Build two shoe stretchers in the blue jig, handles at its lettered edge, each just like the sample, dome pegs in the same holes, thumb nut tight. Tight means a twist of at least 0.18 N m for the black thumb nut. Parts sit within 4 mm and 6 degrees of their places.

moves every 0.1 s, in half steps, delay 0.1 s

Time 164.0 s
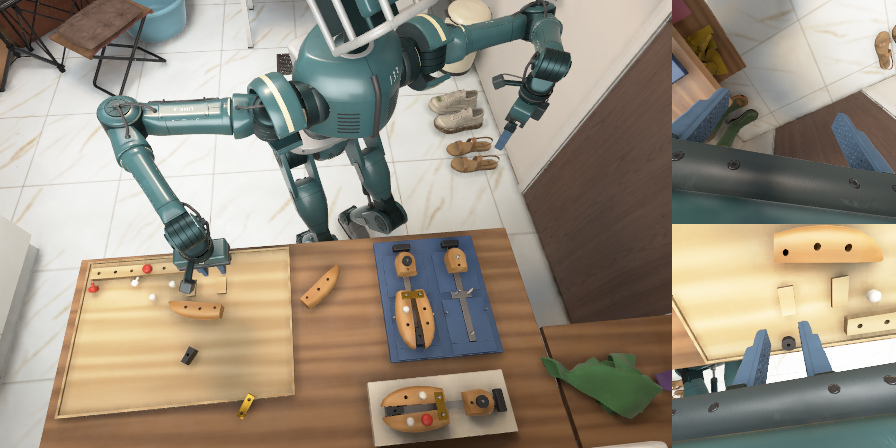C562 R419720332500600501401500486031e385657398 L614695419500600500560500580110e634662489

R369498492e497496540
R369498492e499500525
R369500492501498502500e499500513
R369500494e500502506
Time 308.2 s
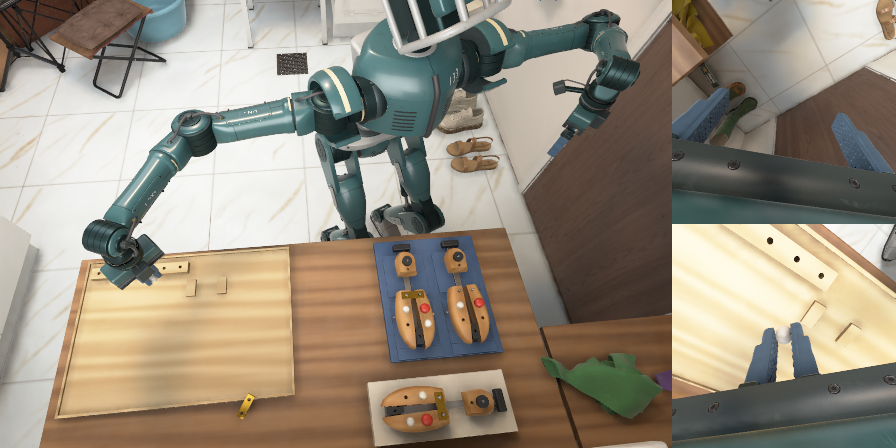C562 R393717324500600500564500577016e418669392 L647695416500600500565500576110e669663486

B485474561
B483471569
B482469574
B481468576
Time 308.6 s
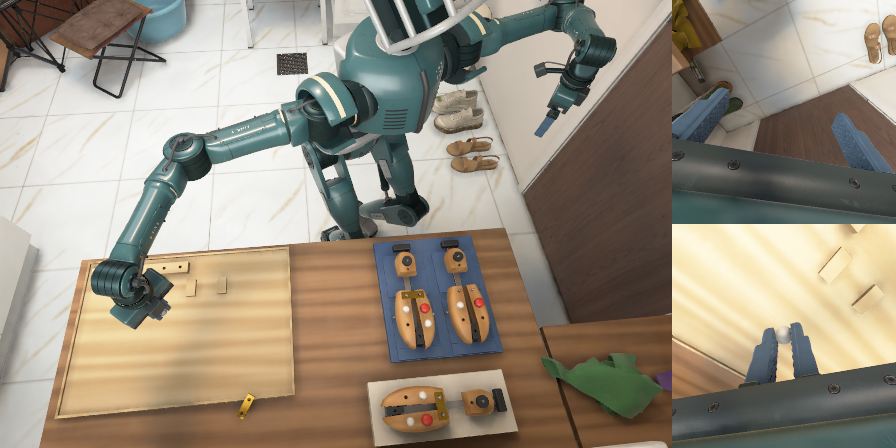C562 R405717300500600500549500587016e418669371 L639695437500600500550500587110e647663511

B482469575
B483471570
B485474562
B487479551
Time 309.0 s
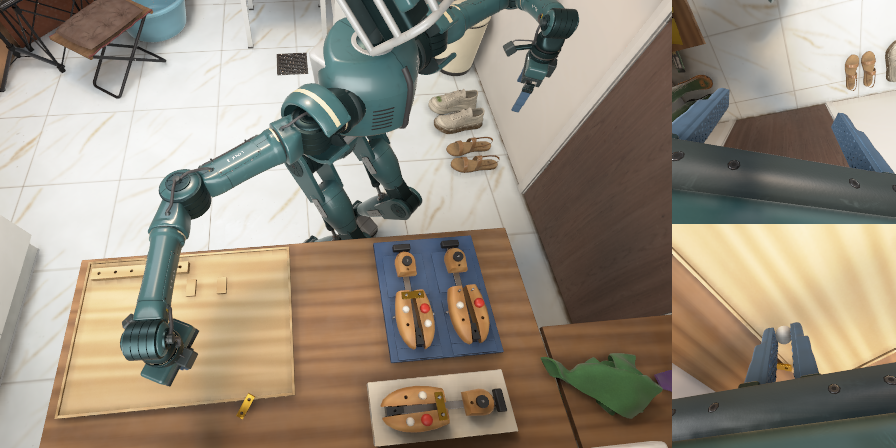C562 R425717276500600500530500595016e423669348 L625695458500600500531500595110e618663532

B490484539
B493490524
B497496510
hold
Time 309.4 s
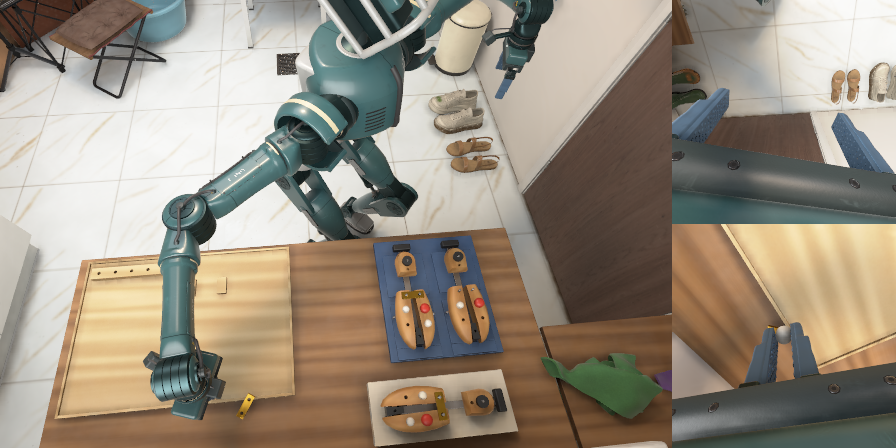C562 R436717265500600500520500598016e426669340 L616694467500600500521500598110e606663538

hold
hold
hold
R529500508500492500500
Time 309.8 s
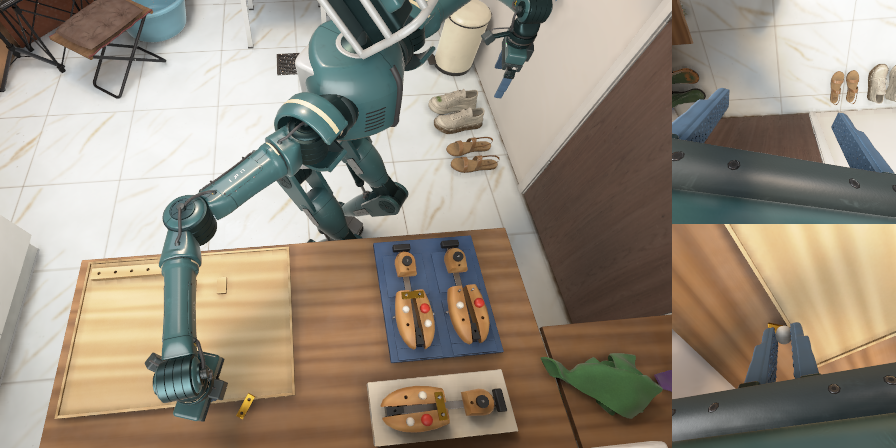C562 R436717266500600500521500598016e426669340 L617694467500600500521500598110e606663538

R565500517500484500500
R599500526500476500500
R615500532502472499500
R624500533502468499500
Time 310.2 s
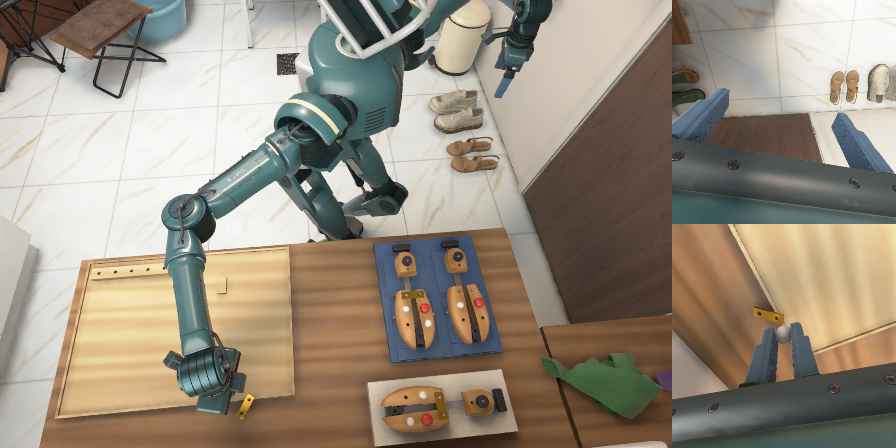C562 R451717270499600499508501600016e426669340 L617695467500600500521500598110e606663538

R628502532502468499500
R628502532501468498500
R626500535501468498500
R626500535500468500500
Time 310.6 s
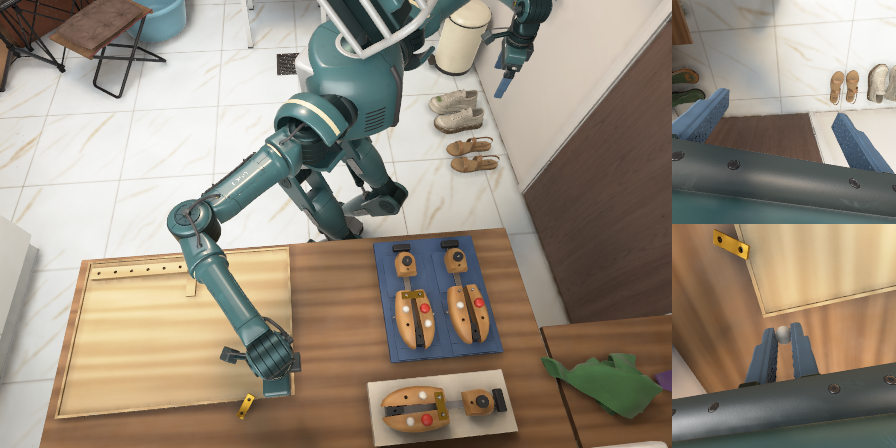C562 R477717277500600500485500599016e432669334 L617695467500600500521500598110e606663538

R626500535500468500500
R626502533502468499500
R626500533501468498500
R626500533499468498500
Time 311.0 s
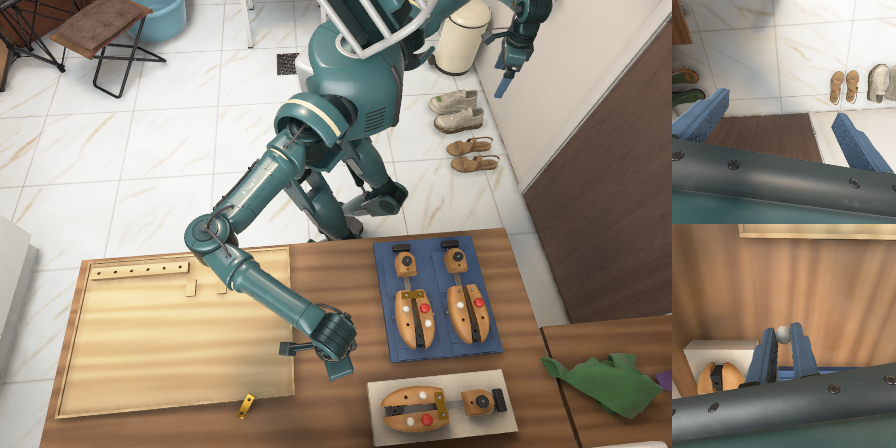C562 R503717284499600500462500593016e444669325 L616694467500600500521500598110e606663538

R626500533500468500500e582496460 Le498500501
R626502533502468499500
R626500533499470498500
R624502533499470498500
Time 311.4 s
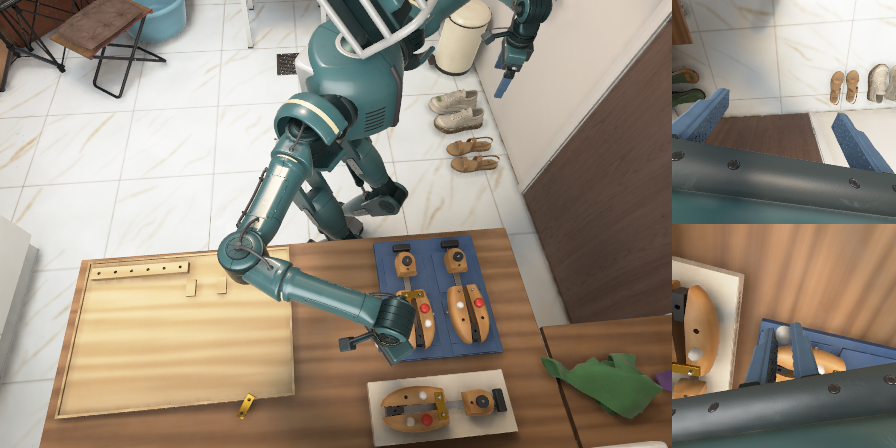C562 R530717291500600500442499581016e463668318 L617694467500600500521500598110e606663538

R626500533500468500500
R626500533500468500500
R626500533499468498500
R626500533499468498500
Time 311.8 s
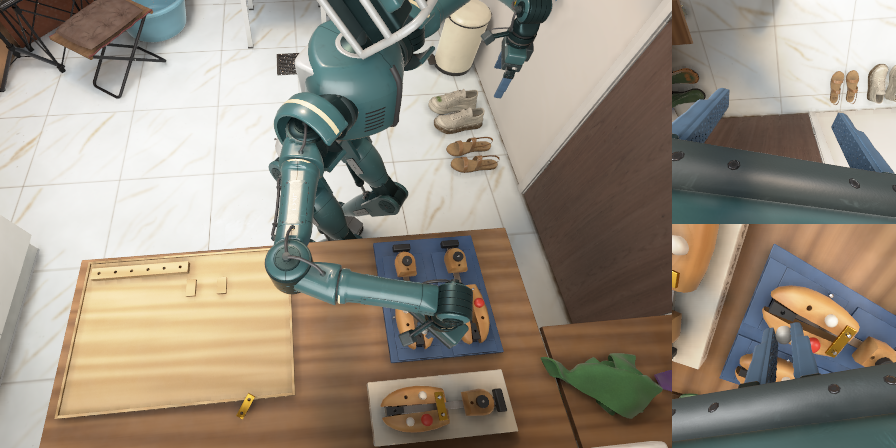C562 R556717298499600500425499566016e486669315 L617695467500600500521500598110e606663538

R626504533499468498500e617494516
R622514534499470498500
R613524530499472498500
R576542520500480500500
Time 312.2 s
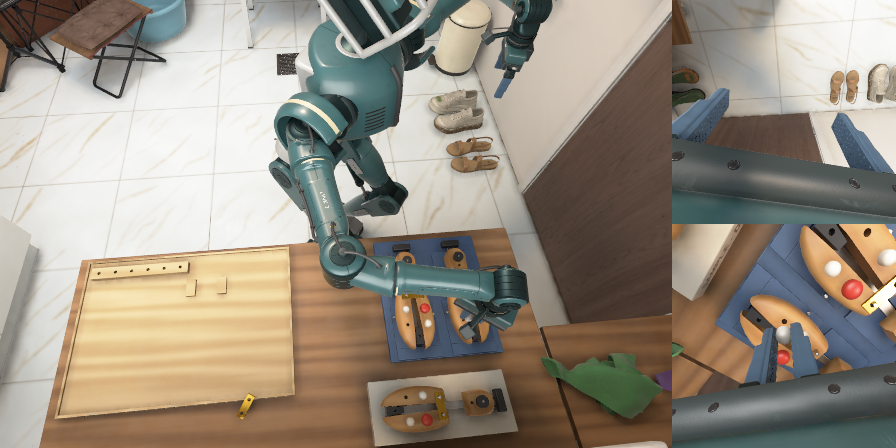C562 R581718305500600500412500548016e511669320 L617694467500600500521500598110e606663538

R538552508500490500500
R510538499
R502516499
hold
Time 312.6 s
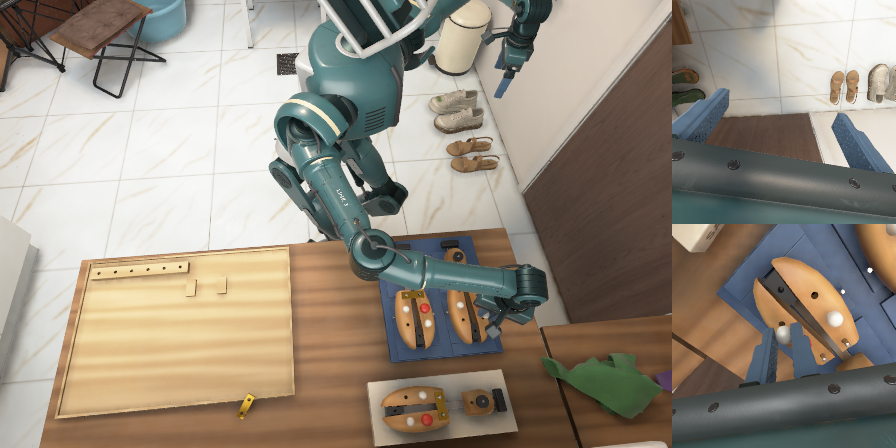C562 R589726307500600500409499542016e516672322 L616694467500600500521500598110e606663538

hold
R501506498498498501500
R502512499
R502516501
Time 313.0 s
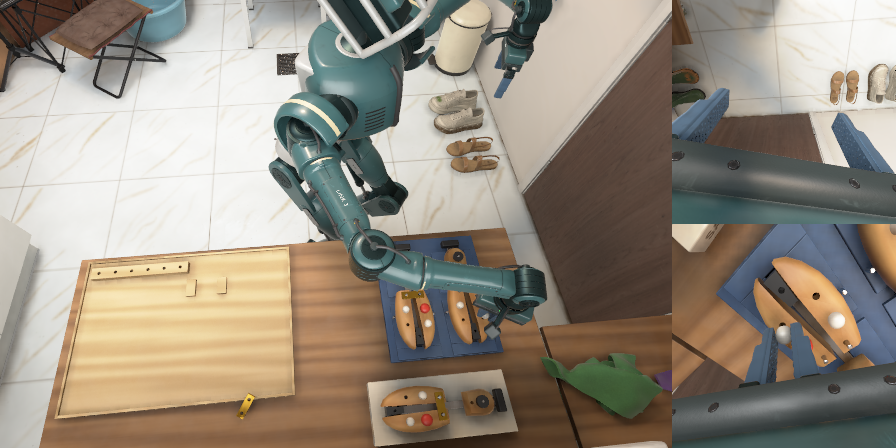C562 R590727307500600500409500541016e516672323 L616695467500600500521500598110e606663538

R502516501
R501520502
R500524500
R498518501
